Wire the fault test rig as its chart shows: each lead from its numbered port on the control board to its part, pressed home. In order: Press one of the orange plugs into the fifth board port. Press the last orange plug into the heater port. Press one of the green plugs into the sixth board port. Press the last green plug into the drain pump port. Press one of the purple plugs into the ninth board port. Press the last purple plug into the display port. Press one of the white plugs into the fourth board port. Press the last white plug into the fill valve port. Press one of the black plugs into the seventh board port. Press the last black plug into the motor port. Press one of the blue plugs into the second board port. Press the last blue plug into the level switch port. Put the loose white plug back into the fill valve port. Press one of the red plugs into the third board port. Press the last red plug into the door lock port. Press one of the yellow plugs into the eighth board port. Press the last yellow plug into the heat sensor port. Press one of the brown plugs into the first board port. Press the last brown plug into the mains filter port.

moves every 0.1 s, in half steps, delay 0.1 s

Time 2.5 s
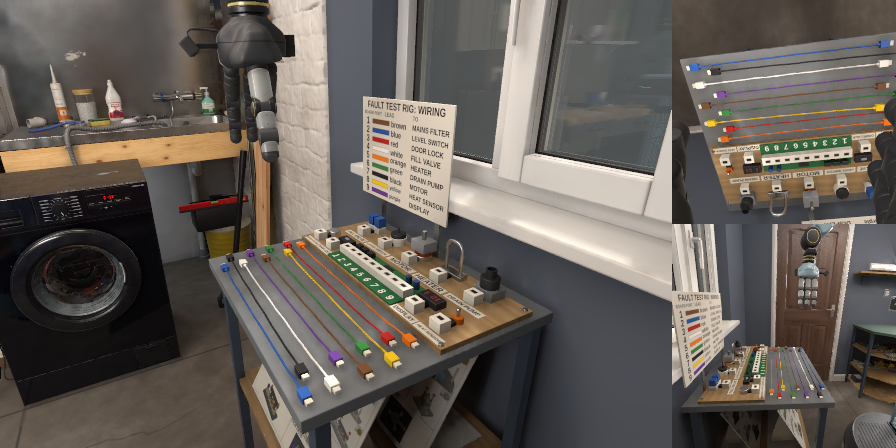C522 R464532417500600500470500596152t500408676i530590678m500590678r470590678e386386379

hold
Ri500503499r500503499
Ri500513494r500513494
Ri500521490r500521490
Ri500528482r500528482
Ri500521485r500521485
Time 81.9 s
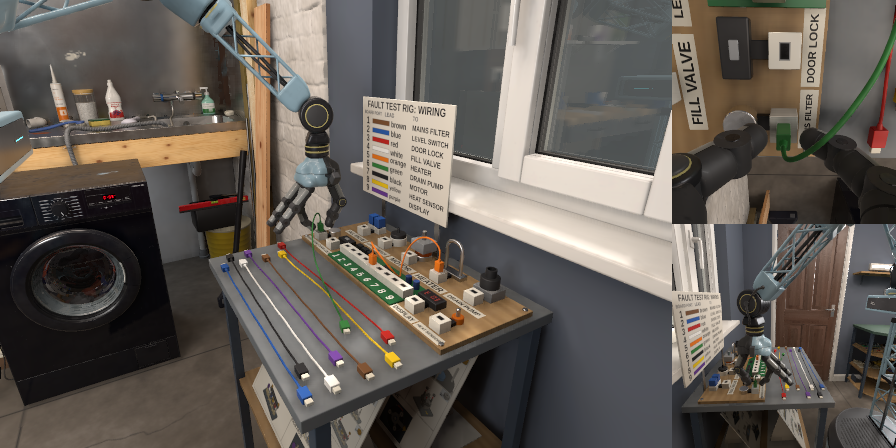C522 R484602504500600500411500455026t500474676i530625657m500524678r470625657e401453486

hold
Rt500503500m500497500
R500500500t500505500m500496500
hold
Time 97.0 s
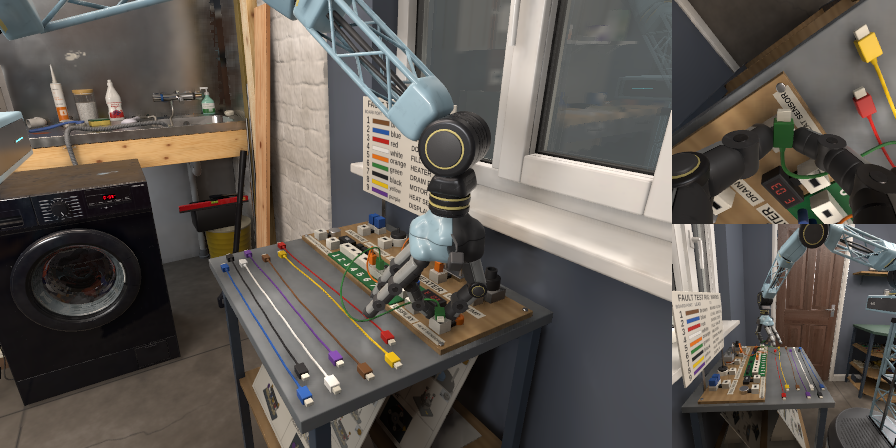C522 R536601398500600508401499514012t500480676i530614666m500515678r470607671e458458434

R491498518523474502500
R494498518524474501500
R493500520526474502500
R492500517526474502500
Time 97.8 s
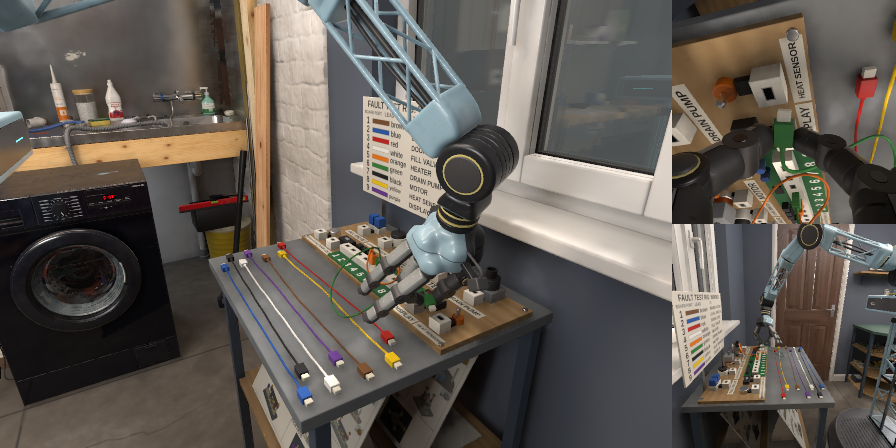C522 R533600406489592538403498477012t500480676i530614666m500515678r470607671e464456415

R494518511526484505500
R498526503522492504500
R501524496515498504500
R502514494504500501500
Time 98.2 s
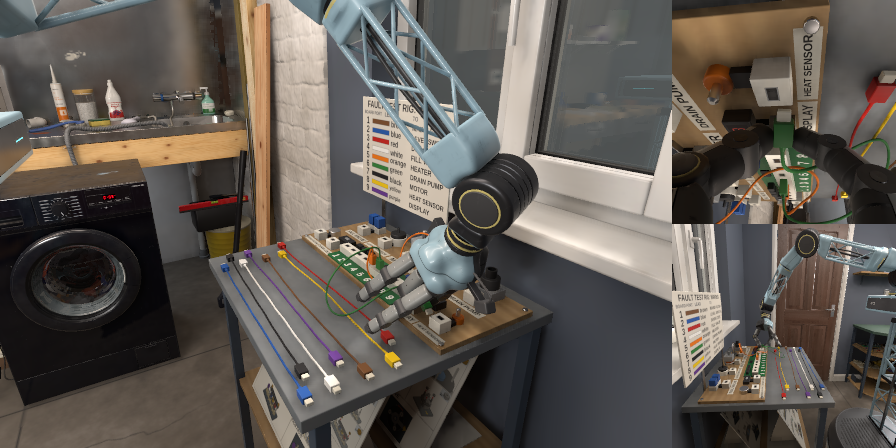C522 R533604408483584552405500468012t500480676i530614666m500515678r470607671e470464403

R504502491494500498500
R502490491488500496500e491478516
R503484490484500495500
R503482490484500495500
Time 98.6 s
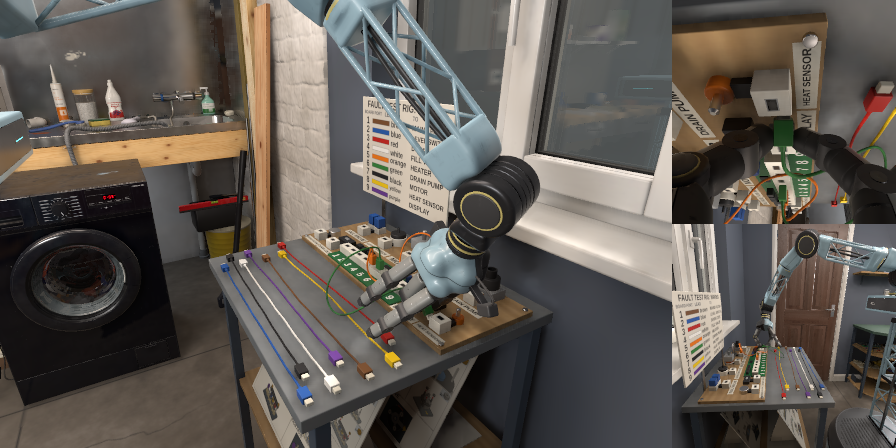C522 R534603406485587546405500468012t500480676i530614666m500516678r470607671e469461406

R504486491485500494500
R504490491486500495500
R504492488486500495500t500505498i500499501m500496499
R504494488485500496500
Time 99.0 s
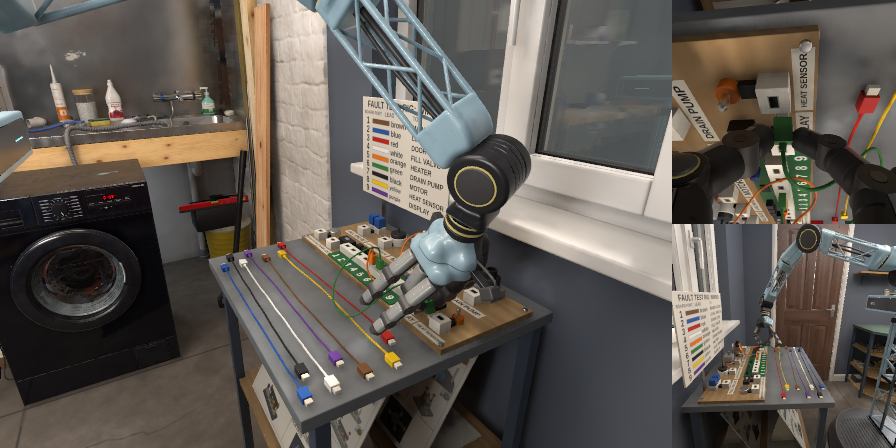C522 R534601404487591538405501468012t500480676i530614666m500516678r470607671e467458410

R502494491490500497500
R501496496494500498500
hold
R500500500
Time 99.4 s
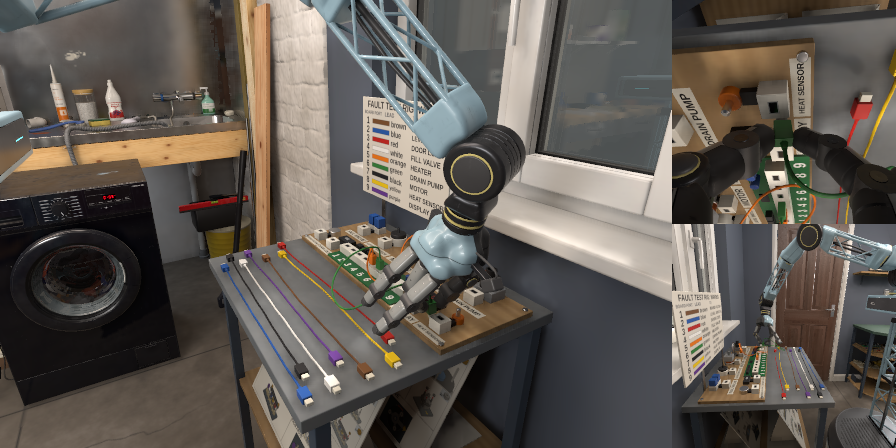C522 R535600402489594533405501468012t500481675i530613667m500516678r470607671e465456414

hold
hold
Rt500505498i500502499m500491497r500501499
R500496500t500512496m500481492
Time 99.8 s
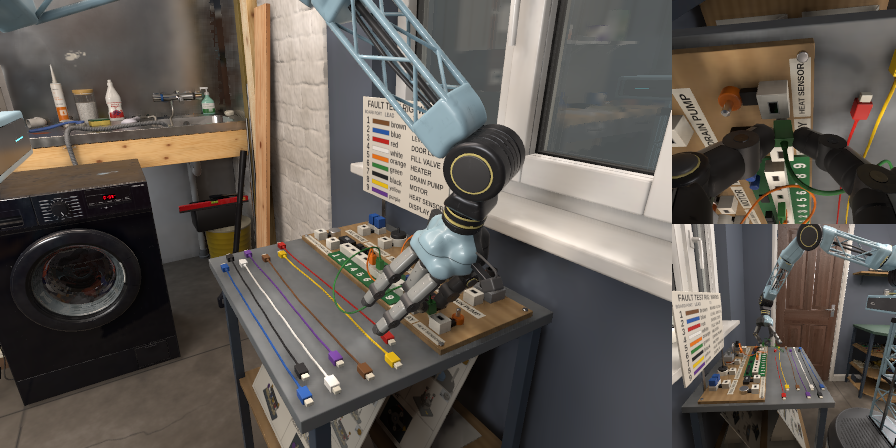C522 R535600402489594532405500468012t500481675i530613667m500516678r470607671e465456414

R502474501500504500500t500519492i500500499m500471486r500499500
R504448505500508500500t500521491i500497502m500468484r500495503
R506422509500518500500i500493504r500493504
R509412514502526501500i500492505r500492504
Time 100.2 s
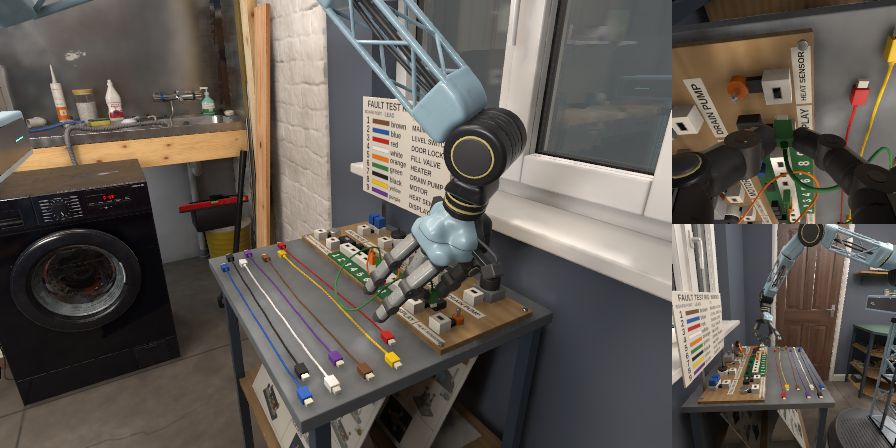C522 R535591403492594533403501474009t500482675i530611668m500515678r470603672e462449415

R515426516500532503500i500492505
R520448517500536503500i500492505r500495502
R521468518500538503500
R522478517500538500500
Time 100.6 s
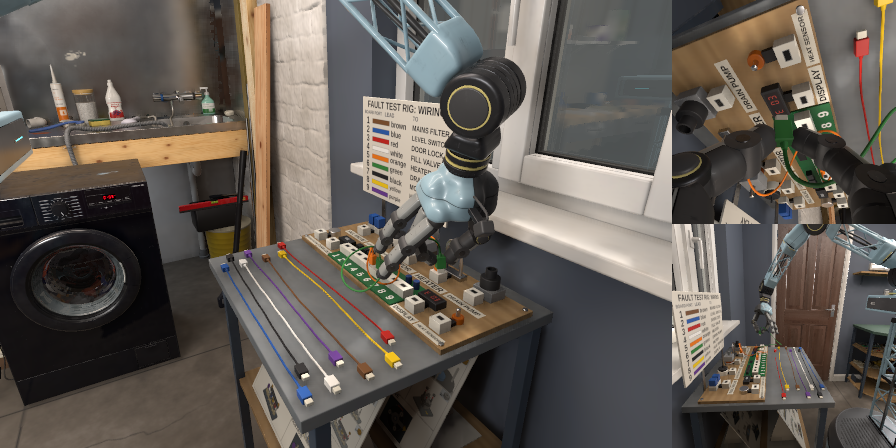C522 R540579407499594535400499500009t500482675i530601674m500515678r470597675e457441419

R521486516500538500500r500498501
R522490517502540501500
R522494517502540501500
R521496518500538500500
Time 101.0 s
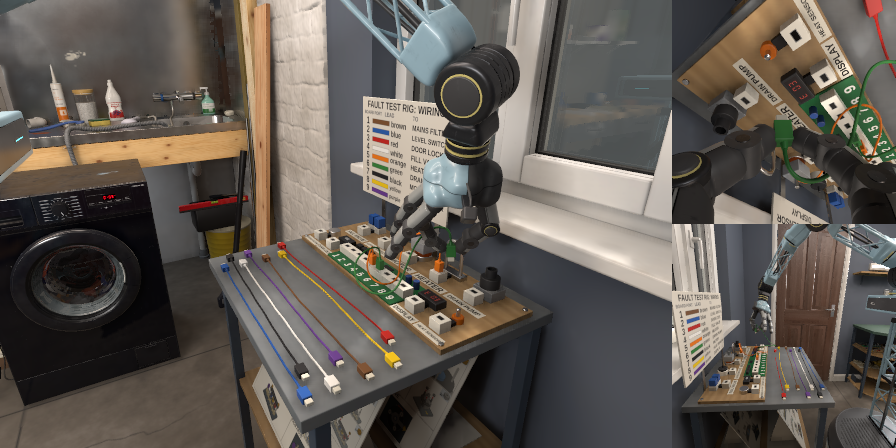C522 R544576410508594534404498528009t500482675i530600675m500515678r470595676e455440422

R521498518500538500500
R523500520500538500500
R524502518500538500500
R522504517500540500500
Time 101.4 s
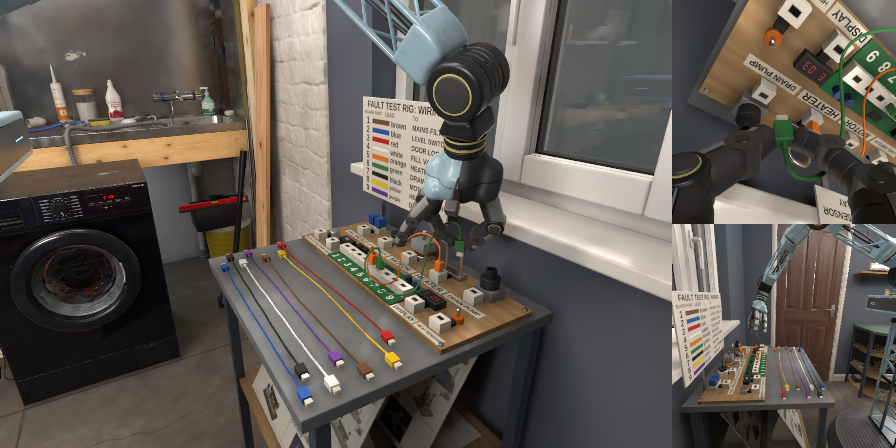C522 R549576414517594531416497554009t500482675i530600675m500515678r470595676e453441428

R522508517500540500500
R524512518500538500500
R524520518500538500500
R522530517500538500500
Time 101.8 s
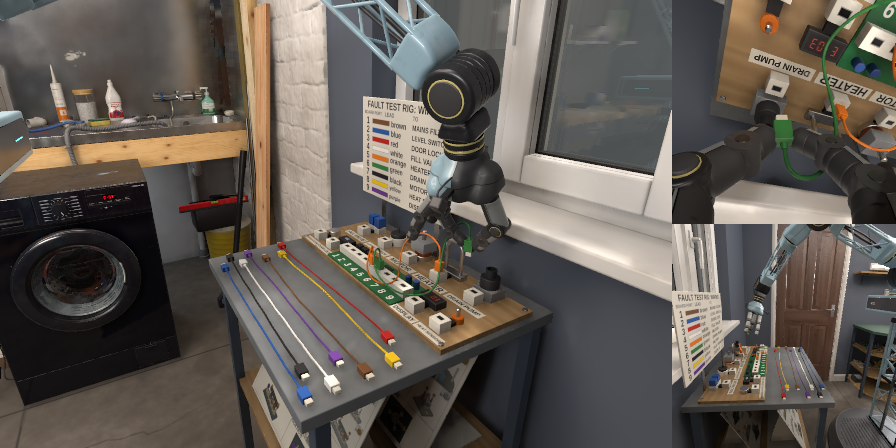C522 R554578417523594526432496573009t500482675i530600675m500515678r470595676e452443432

R520552517500534500500
R518570516500530500500
R513572510500522500500
R508558506500514500500
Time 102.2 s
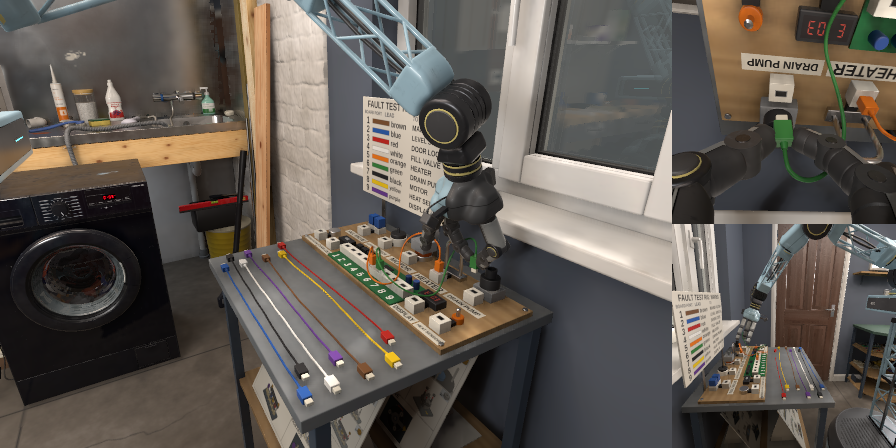C522 R559592420528594520453495588009t500482675i530600675m500515678r470595676e454455439

R503530502
hold
R500500500
hold
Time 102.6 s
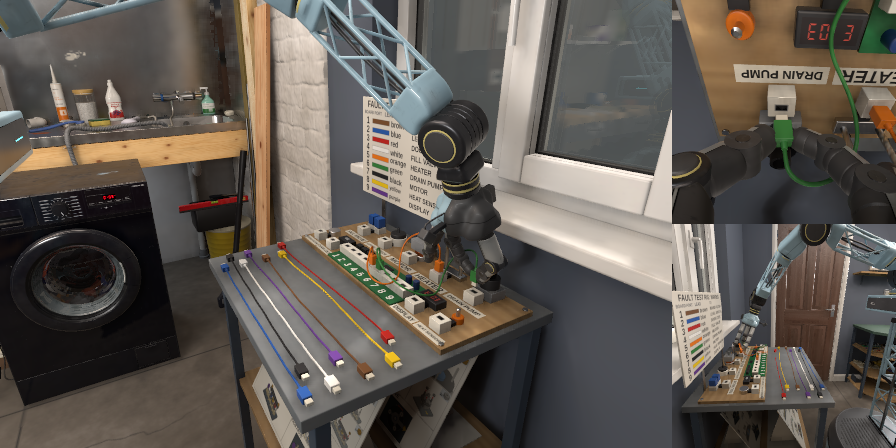C522 R559596421528594519455495589009t500482675i530600675m500515678r470595676e455458439

hold
Rm500468483
R500504500502502497500
R498510499506502495500
R500514497506502495500
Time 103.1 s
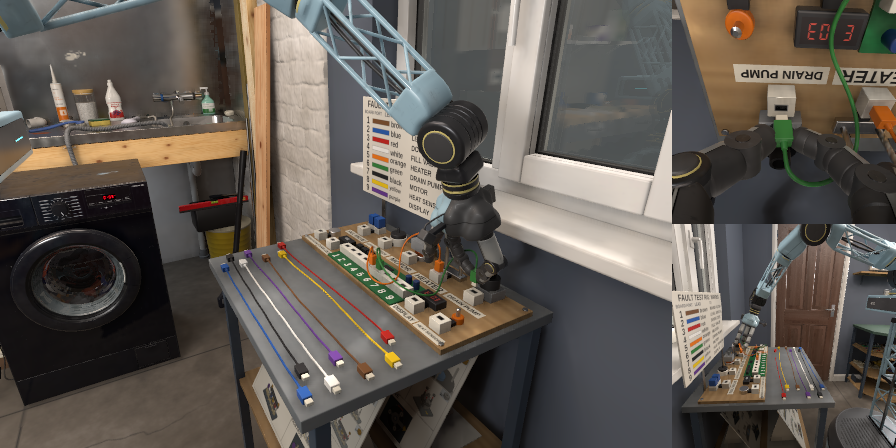C522 R559596421530593520455495589009t500482675i530600675m500515678r470595676e456458438

R501516498
R500518500
R499520502
R500522500
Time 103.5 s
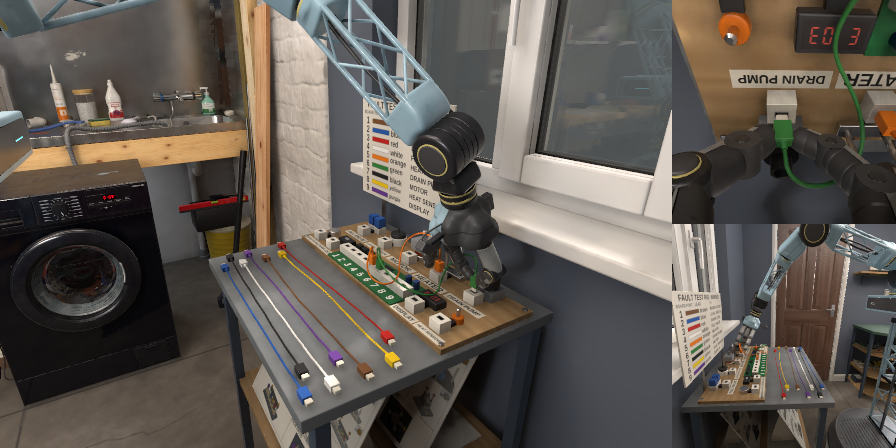C522 R559600421532592522456494589009t500482675i530600675m500515678r470595676e457459436

R500526500
R500524500
R500520500
hold
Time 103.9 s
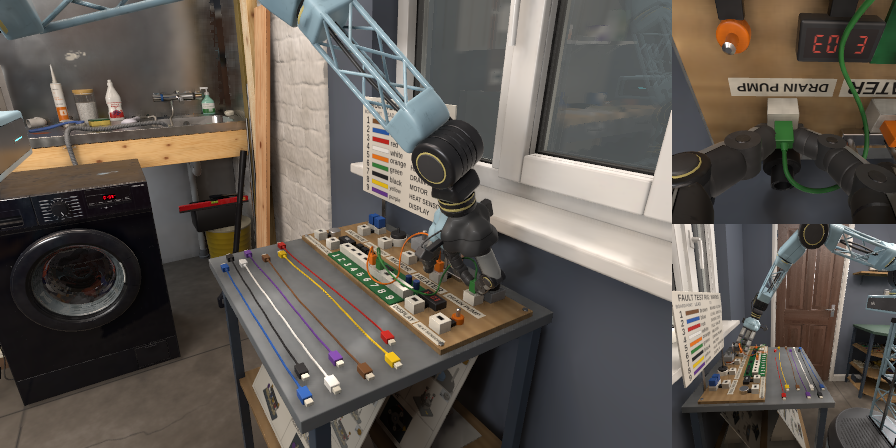C522 R559602420532592522456494589009t500483675i530600675m500515677r470595676e457461436

hold
R500506500t500515494i500499500m500475489r500499501
R500498500t500510496m500483493r500499500
R501496498t500504499i500501500m500494498
